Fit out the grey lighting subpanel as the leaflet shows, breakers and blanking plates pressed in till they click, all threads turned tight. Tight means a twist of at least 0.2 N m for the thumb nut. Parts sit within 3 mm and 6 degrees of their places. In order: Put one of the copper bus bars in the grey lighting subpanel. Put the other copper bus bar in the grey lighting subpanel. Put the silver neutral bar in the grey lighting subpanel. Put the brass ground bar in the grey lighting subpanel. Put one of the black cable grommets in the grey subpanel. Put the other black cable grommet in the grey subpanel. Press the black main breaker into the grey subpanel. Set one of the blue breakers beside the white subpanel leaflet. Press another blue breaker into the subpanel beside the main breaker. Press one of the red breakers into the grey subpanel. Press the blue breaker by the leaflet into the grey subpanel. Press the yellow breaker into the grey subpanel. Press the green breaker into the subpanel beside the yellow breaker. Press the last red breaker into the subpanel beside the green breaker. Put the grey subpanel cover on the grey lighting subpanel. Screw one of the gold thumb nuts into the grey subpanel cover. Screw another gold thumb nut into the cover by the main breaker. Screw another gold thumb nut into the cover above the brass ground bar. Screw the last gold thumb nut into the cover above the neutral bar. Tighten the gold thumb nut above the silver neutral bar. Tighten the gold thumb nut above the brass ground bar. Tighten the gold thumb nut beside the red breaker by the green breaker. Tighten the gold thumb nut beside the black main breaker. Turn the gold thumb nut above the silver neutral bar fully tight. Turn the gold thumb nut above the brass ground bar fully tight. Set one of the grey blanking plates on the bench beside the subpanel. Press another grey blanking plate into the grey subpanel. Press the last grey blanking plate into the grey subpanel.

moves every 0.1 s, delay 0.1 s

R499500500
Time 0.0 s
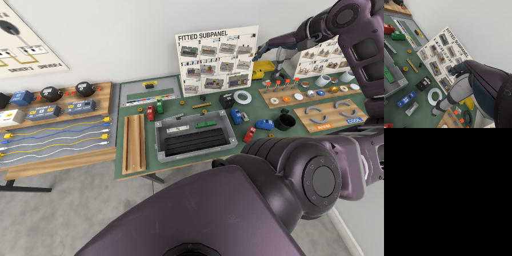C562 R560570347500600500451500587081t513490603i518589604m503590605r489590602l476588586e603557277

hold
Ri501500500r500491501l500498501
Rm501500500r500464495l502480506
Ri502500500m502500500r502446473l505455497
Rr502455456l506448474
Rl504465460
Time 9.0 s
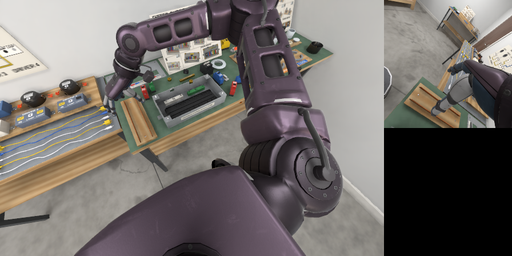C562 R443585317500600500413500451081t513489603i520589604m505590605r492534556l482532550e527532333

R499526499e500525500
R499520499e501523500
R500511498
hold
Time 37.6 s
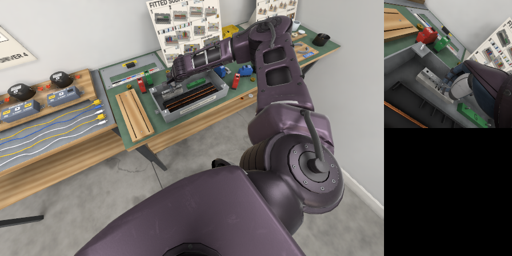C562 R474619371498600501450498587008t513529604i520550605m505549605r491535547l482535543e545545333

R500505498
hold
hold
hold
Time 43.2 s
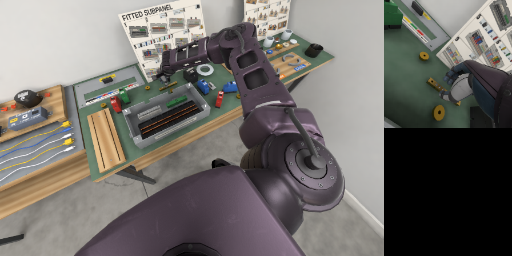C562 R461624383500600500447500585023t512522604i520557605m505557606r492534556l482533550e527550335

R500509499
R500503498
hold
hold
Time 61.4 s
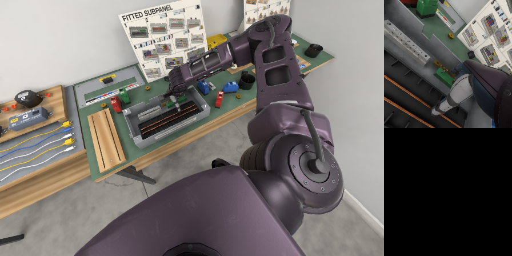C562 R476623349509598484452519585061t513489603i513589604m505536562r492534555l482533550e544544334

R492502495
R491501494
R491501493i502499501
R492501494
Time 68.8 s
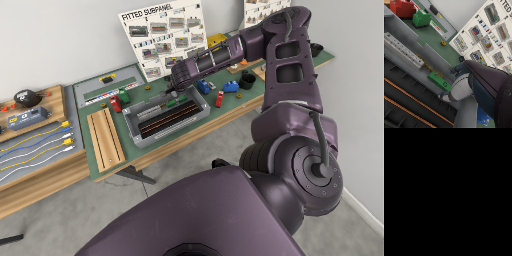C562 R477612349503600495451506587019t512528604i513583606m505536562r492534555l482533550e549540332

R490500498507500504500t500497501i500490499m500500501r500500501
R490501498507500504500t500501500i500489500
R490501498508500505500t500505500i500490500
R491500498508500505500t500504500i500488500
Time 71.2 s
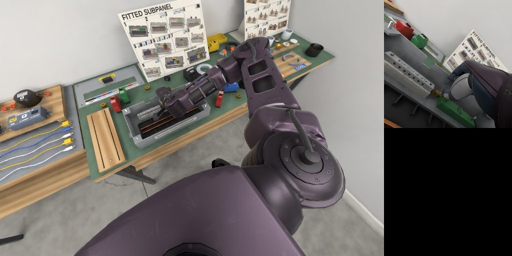C562 R462619350481592533455462581007t512525604i513553605m505537562r492534555l482533550e539556334

hold
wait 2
R498503500
R498506501
R498508502e496501500
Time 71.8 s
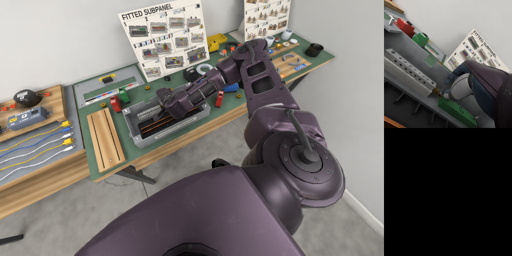C562 R461620350481592533455462581007t512525604i513553605m505537562r492534555l482533550e538557334

R498508501
R498509500
R499510500i500501500
R499508501
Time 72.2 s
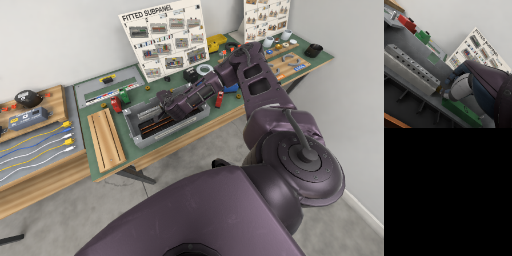C562 R461624351481592533455462581007t512525604i513552605m505536562r492534555l482533550e537560334

R499505500
R499503500m500501501
hold
hold
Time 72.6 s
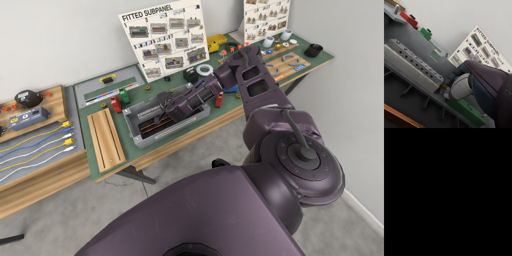C562 R461626351481592533455462581005t513527604i513553605m505537562r492534555l482533550e537561334

Rt500499501m499501501
Ri500501500
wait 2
R499501500t500497501m500500501
R499501499
R500502499t500496501
hold
R500502498
R501502497t501495501
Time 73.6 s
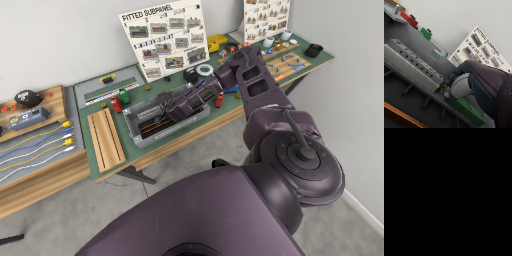C562 R461626351481592533455461581005t513528604i513553605m505537563r492534555l482533550e537561334

R501502496t501494501m500500499
Ri500499500
Rt500492501
hold
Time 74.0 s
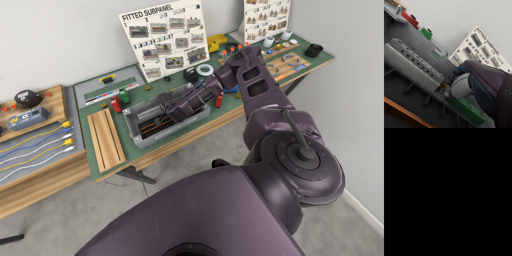C562 R462626350481592534455461580005t513528604i513554605m505537562r492534555l482533550e537561333

R500500499t500491501
R499498499
R499498500i499498500
R498500501t499493501i499500500
Rt499495501
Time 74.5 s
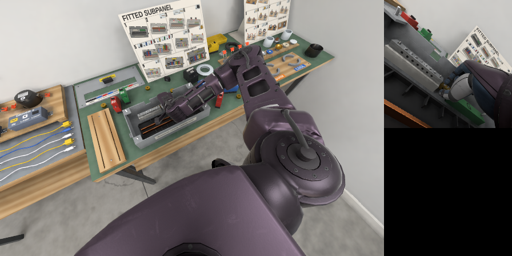C562 R461625350481592533455462581009t513523604i513553605m505537562r492534555l482533550e537560333

R499503500t499497501
Rt499498501
R500504500t499499501
hold
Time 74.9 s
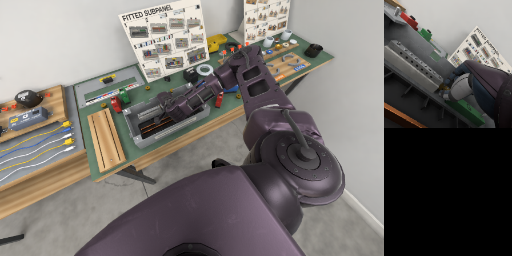C562 R461625351481592533455462581010t513523605i513553605m505537562r492534555l482533550e537561334

Rt499499501
Rt499499500
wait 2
R500499499500500499500t499498500
R501494498499500499500
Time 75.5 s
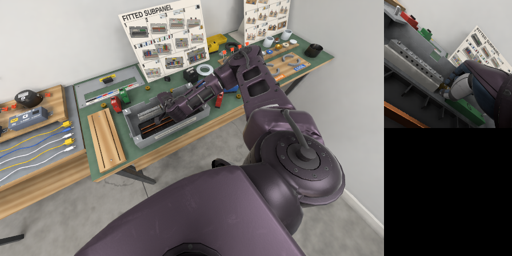C562 R461625350481593533455462581007t513525605i513553605m505537562r492534555l482533550e537560334

R503490497496500498500
R505490497494500496500t500501500
R504493497
Rt500502500
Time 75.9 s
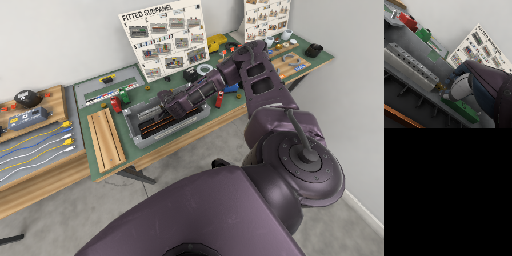C562 R463622349485595527453469583008t512524605i513553605m505537562r492534555l482533550e539557334

hold
Rt500501500
R499499499
Rt505505500i505510500
hold
Rt504504500i505511500
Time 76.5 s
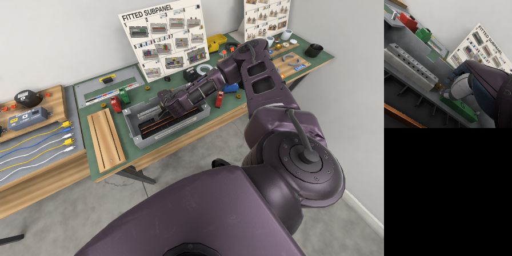C562 R463622349485595527453469583007t514527605i515557606m505537562r492534555l482533550e539557334

Ri502506500
Ri500505500
Ri500507500
Ri500509499
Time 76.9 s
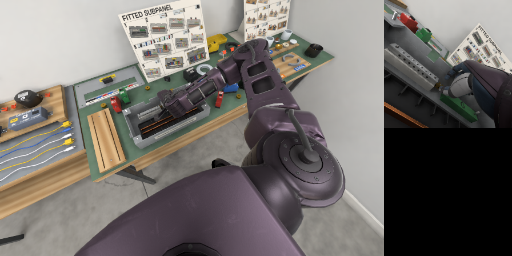C562 R463622349485595527453469583008t517530605i517563605m505537562r492534555l482533550e539557334

Ri501511499
Ri501512499
Ri501512500
Ri501512500
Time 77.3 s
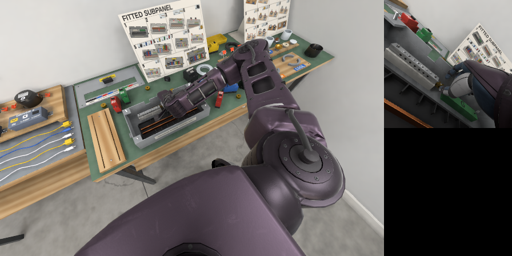C562 R463622349485595527453469583009t517530605i518567605m505537562r492534555l482533550e539557334

Ri501510501
Ri500508501
R498499502499500500500i500503500e500494501
R500501499497500499500i500502500
R501502497496500497500
R501503497496500498500
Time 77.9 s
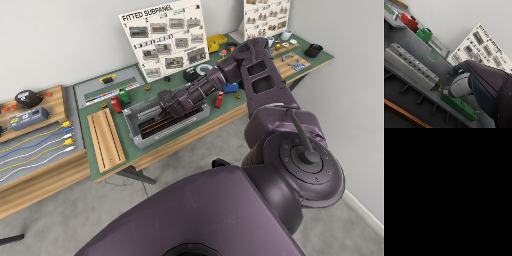C562 R464623348486596525453471583010t517530605i518568606m505537562r492534555l482533550e539555334

R500501498498500499500
hold
hold
hold
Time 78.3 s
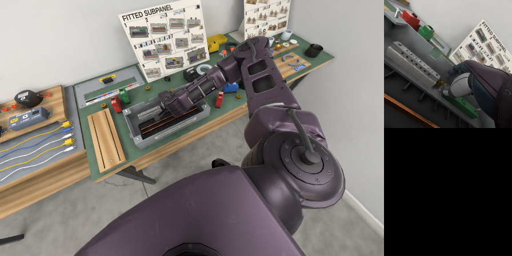C562 R464623348487597522452474584011t517530605i518569606m505537562r492534555l482533550e539555334

Rt501511497
hold
hold
hold
hold
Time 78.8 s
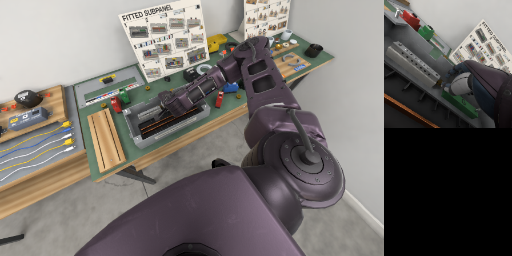C562 R464623348487597522452474584000t518541602i518569606m505537562r492534555l482533550e539555334

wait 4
R499502499502501496500
R499505499504502493500
R499506498505503492500
R499505498504502494500
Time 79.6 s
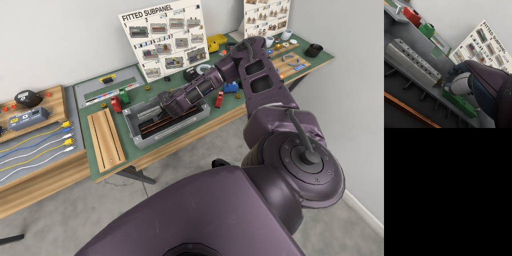C562 R464624348493596526452474584000t518541602i518569606m505537562r492534555l482533550e535556334

R499504498502501496500
R500503499
R500502498
R501501498
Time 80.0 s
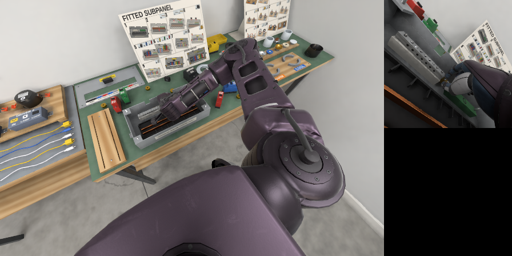C562 R464626348498596528452474584000t518541602i518569606m505537562r492534555l482533550e533557334

R500500497
R501500497
Ri500501500
hold
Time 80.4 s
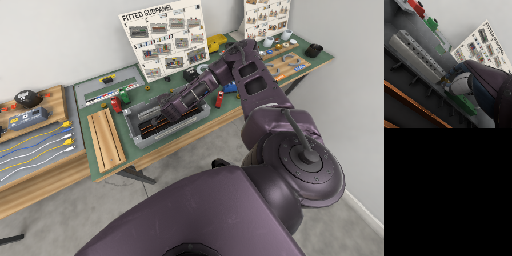C562 R464626347498596528452474584000t518541602i518570606m505537562r492534555l482533550e533557334

R499500500
R498500502
R498501501i500501500
R499502500
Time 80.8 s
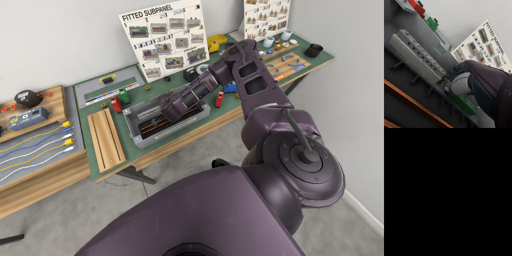C562 R464627348498596528452474584000t518541602i518571606m505537562r492534555l482533550e533557334

hold
hold
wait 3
R499501499i500502500
hold
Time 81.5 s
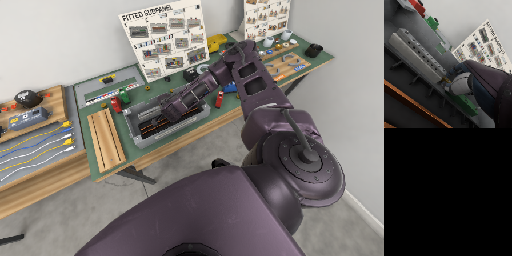C562 R464627348498596528452474584000t518541602i518571606m505537562r492534555l482533550e533558334

R499502499
hold
Rt500499500
hold
Rt501498500
Rt500499500
hold
Rt504516491i500492500
Rt503516490
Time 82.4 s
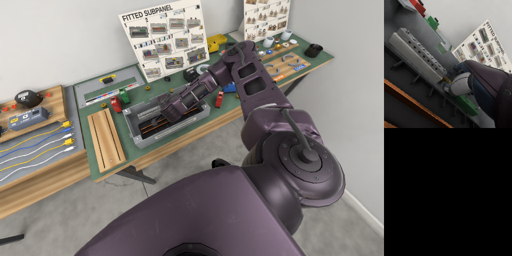C562 R464627348498596529453474584001t518540601i518571606m505537562r492534555l482533550e532558334

Rt502516490
Rt501514488
Rt500514487
Rt501513487
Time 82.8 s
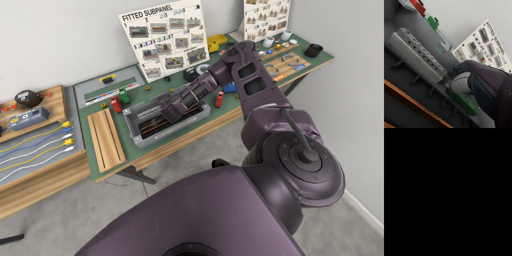C562 R464627348498596528453474584000t520554593i518571606m505537562r492534555l482533550e532558334

Rt501510490i500491499
Rt501501500i500495500
Rt500496505i500496500
Rt500495505
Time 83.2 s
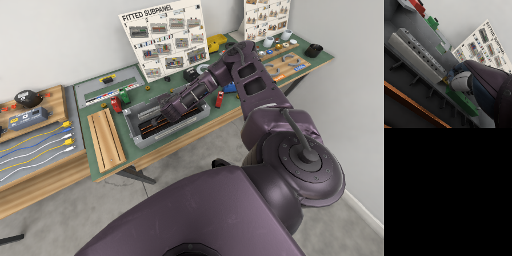C562 R464627348498596529453474584000t521563585i518570606m505537562r492534555l482533550e532558334

Rt500496503
Rt500498501
Rt500499500i500497500
hold
R500500498
R500499498t500500499
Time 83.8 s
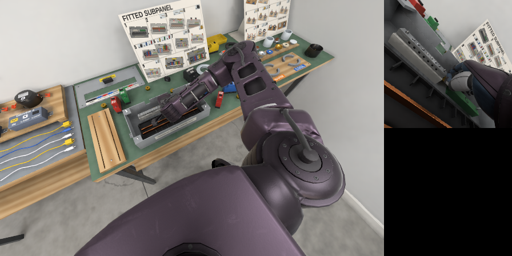C562 R464627348498596529453474584000t521558589i518570606m505537562r492534555l482533550e532558334

hold
hold
Rt499490507i500502499
R500499499t498489508
Rt498489508
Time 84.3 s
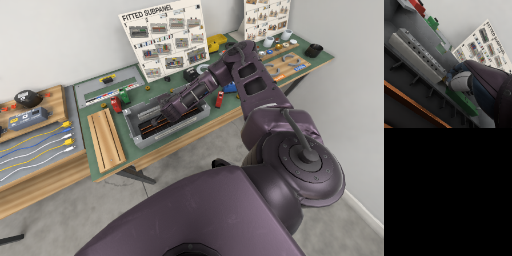C562 R464627348498596528452474584000t521555591i518571606m505537562r492534555l482533550e533558334

Rt499492505
Rt499495503
hold
hold
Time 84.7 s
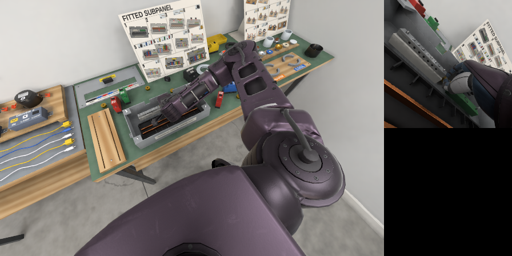C562 R464627348498596528452474584000t519545598i518571606m505537562r492534555l482533550e533558334

Rt500499501
Rt500498503
Rt500497503
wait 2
R500501499502500501500
R500502498504500502500e499502500
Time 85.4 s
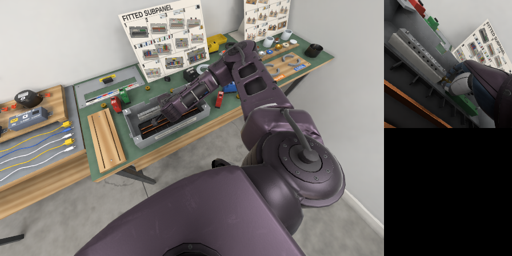C562 R464627348498596528452474584000t519541601i518570606m505537562r492534555l482533550e533558334

R500502498
R499501498502500501500i500501500
R499501499
R499501499500500500500
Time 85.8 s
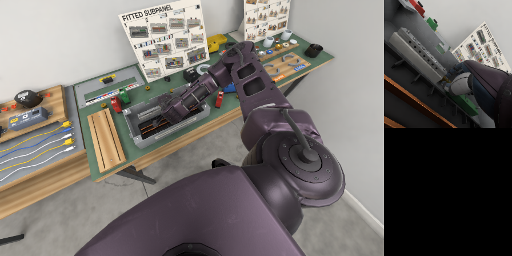C562 R464627348496595532453470583000t519541601i518572605m505537562r492534555l482533550e532559334

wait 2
Ri500493500
Rt499499501i501497501
Ri501497501
Ri501496501
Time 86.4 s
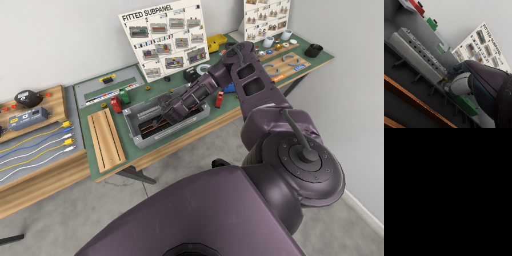C562 R464627348496595532453470583000t518541602i519569606m505537562r492534555l482533550e532559334

hold
R500501499t499498500i500495500
Ri499495500
Rt500497500
Rt500498500
Rt500499500
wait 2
R499501500
R499501501
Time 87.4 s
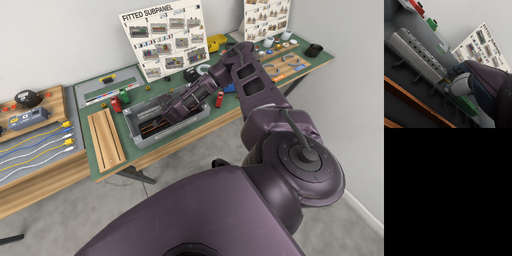C562 R464627348496595532453470583000t518540601i519567607m505537562r492534555l482533550e532559334

R498501502t501502501
R498501502i500498500
hold
Ri500497500
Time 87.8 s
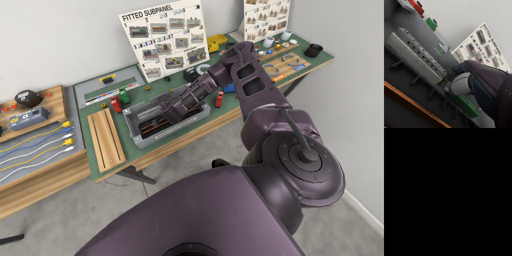C562 R463627349496595532453470583000t518541602i518564607m505537562r492533555l482533550e532558334

Rt500499500
hold
Rt500497500i499497500
Rt500496500
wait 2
R500500499t500502500
R500499499t500504501i500497500
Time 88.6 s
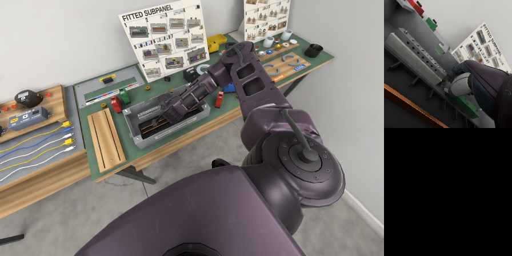C562 R463627349496595532453470583000t518539601i518562607m505537562r492533555l482533550e532558334

R499497500i500496500
R499495500t500502500
R499493499
R500492499t500500498
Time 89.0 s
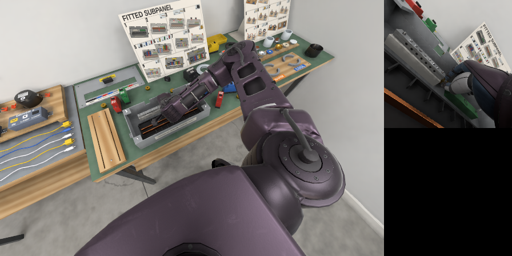C562 R463626349496595532453470583000t518540603i518561607m505537562r492534555l482533550e532558334

R500491499t500499498
R500490499t501498498
R500489499t500500499
R499489499
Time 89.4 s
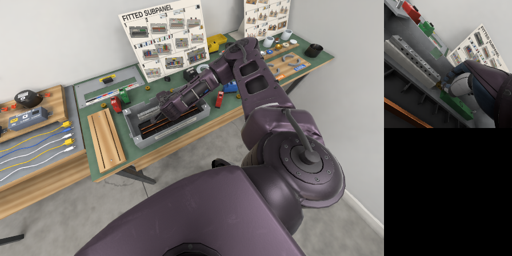C562 R463622349496595532453470583000t518539601i518559607m505537562r492534555l482533550e533556334

R499488499t500502501
R499488499e501490501
R500490498t500501501
R500492498
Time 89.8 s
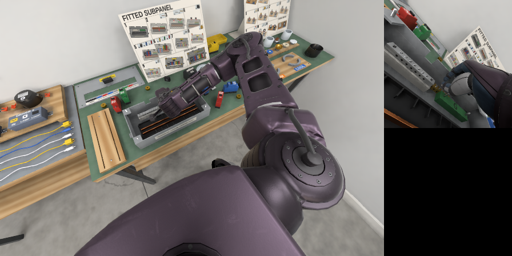C562 R463617349496595532453470583000t518540602i518559607m505537562r492534555l482533550e534552335

R500495498
hold
R499499499
hold
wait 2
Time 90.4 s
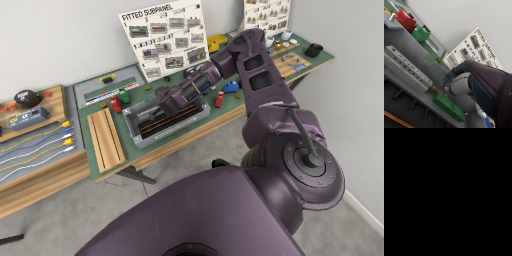C562 R463616349496595532453470583000t518540602i518559607m505537562r492534555l482533550e534551335

R501503497
R502507496
R501510496
R500510498
hold
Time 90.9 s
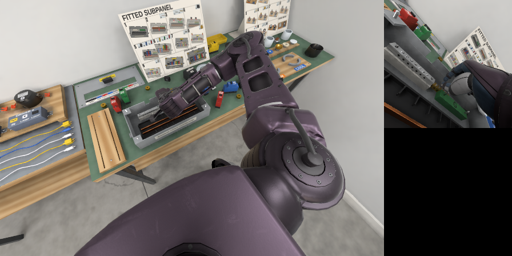C562 R464619348496595532453470583000t518541602i518559607m505537562r492534555l482533550e534554335

hold
hold
Ri500505500
hold
hold
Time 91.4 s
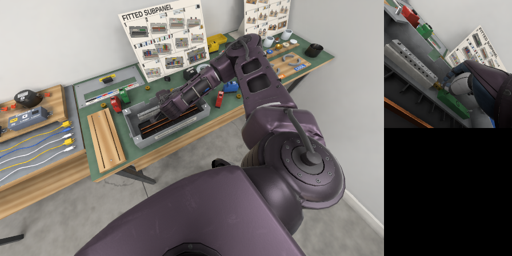C562 R464620348496595532453470583000t518541602i518561607m505537562r492534555l482533550e534554335

Ri500504499
hold
Ri500501499
Ri500498499
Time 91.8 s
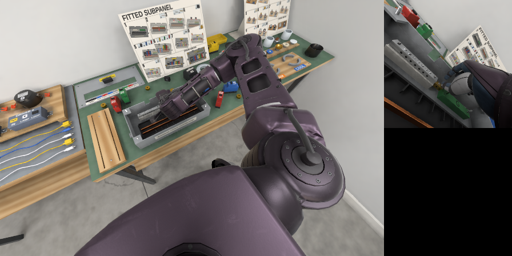C562 R464620348496595532453470583000t518540602i518565606m505537562r492534555l482533550e534554335

Ri500497499
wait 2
R499504500
R499509500
R499511500
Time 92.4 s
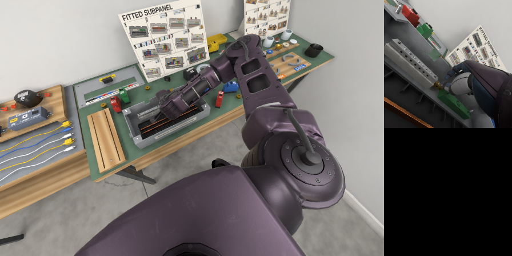C562 R464622348496595532453470583000t518540602i518562605m505537562r492534555l482533550e533555334

R499511500
R499509500e497502500
R499508499
R499505500
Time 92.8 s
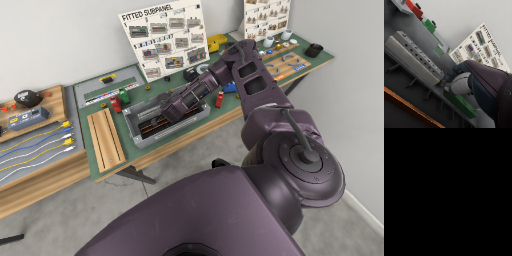C562 R463626349496595532453470583000t518540602i518562605m505537562r492534555l482533550e532557334

R500504499
Ri500498500
Ri500497500
Ri500495500
Ri500494500
Ri499493499
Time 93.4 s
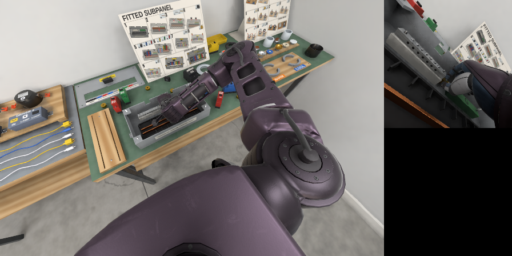C562 R464627349496595532453470583000t518540602i518562606m505537562r492534555l482533550e532558334

Ri500494500
Ri501495500
Rt499501499i502495501
hold
Rt499501498
Rt501501499
Rt501501499i501496500
Rt500501500
Rt500501501i501495500
Rt500501502
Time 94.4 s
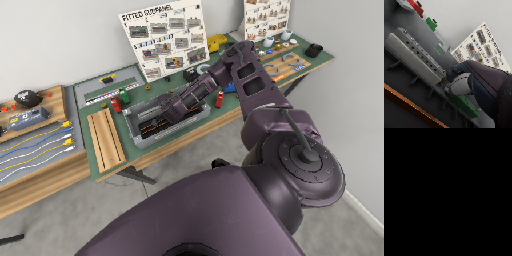C562 R464627349496595532453470583000t518541601i521562608m505537562r492534555l482533550e532558334

hold
hold
Rt500499499
Rt500497498
R499500500t501496498
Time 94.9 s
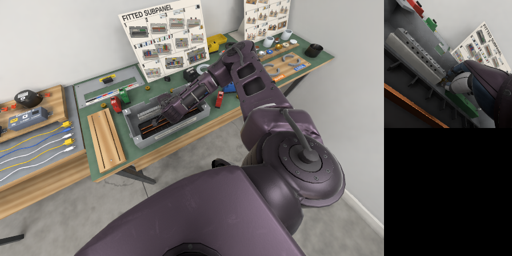C562 R464627349496595532453470583000t518541602i522562608m505537562r492534555l482533550e532558334

R498500501t501497498
R498500501t501500500i500496500
R498500501t500502501i501497500
hold
